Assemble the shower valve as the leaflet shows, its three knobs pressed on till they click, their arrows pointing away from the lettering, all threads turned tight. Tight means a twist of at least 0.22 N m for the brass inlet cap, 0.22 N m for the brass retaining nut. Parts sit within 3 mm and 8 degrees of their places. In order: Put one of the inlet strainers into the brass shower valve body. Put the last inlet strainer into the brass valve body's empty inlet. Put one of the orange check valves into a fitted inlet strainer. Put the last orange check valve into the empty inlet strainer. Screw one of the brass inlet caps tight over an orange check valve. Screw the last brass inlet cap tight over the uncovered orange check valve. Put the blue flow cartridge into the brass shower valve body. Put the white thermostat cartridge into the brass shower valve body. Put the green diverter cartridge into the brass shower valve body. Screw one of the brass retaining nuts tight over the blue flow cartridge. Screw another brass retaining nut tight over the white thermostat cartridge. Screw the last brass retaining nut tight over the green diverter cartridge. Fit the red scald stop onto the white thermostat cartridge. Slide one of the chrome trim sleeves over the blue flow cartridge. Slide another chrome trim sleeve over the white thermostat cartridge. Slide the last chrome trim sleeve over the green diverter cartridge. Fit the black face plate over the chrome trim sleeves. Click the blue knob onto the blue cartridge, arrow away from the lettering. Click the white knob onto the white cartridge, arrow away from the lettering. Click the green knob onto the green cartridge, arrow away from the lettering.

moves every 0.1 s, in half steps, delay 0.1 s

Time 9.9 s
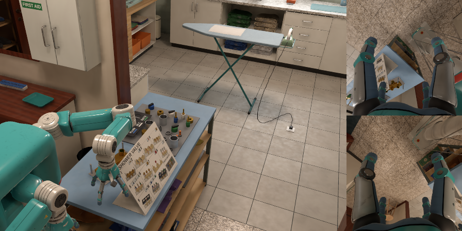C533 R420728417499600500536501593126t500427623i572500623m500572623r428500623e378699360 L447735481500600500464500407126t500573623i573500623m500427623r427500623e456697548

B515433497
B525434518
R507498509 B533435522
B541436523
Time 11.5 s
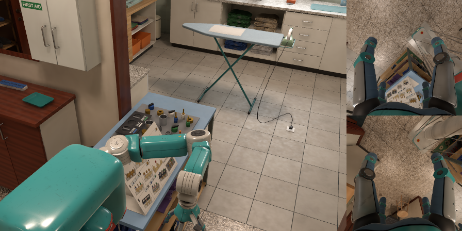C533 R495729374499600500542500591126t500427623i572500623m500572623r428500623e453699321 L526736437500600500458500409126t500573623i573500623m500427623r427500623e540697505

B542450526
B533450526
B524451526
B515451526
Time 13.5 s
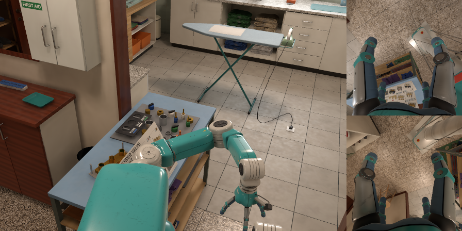C533 R574729392499600500499500600126t500427623i572500623m500572623r428500623e563699328 L575736462500600500501500400126t500573623i573500623m500427623r427500623e555697532

L498498504 B549489610
R499498502 B551494610
B553498611
B554503612
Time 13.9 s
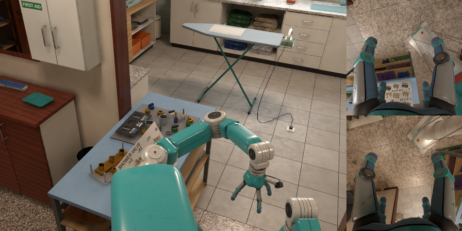C533 R598729413500600500478500598126t500427623i572500623m500572623r428500623e596699345 L584736482500600500523500403126t500573623i573500623m500427623r427500623e551697544

B555507607
B556511595
B556514580
B556516565
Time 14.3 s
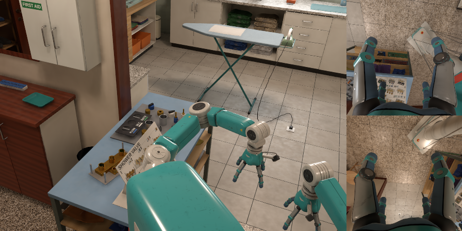C533 R623729458500600499444500583126t500427623i572500623m500572623r428500623e649699399 L585736517500600500557500418126t500573623i573500623m500427623r427500623e530697564

B554518555
B552520553
B549522550
L498498501500502500500 B546524547
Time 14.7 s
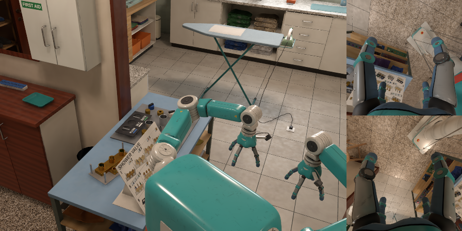C533 R635729494500600499427500568126t500427623i572500623m500572623r428500623e674699442 L584736542500600500574500433126t500573623i573500623m500427623r427500623e520697576

B543526543
B540527537
B537529532
B533531528
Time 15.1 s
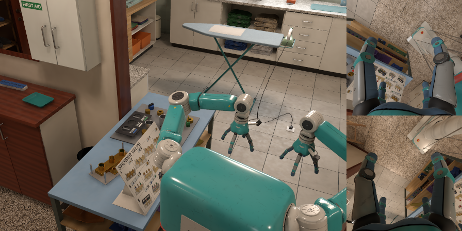C533 R638729525500600499415500553126t500427623i572500623m500572623r428500623e686699480 L579736563500600500585500448126t500573623i573500623m500427623r427500623e511697584

B528532523
B524534517
R497496494 B520535510
B515536504
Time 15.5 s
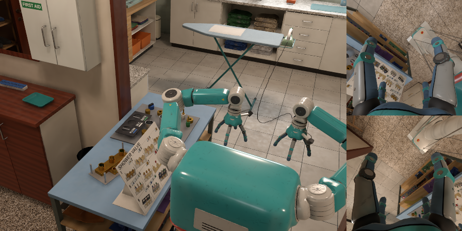C533 R637729547500600499409500541126t500427623i572500623m500572623r428500623e691699506 L574736577500600500591500459126t500573623i573500623m500427623r427500623e504697588

B510537498
L500496494 B506538491
B502539484
B500539482
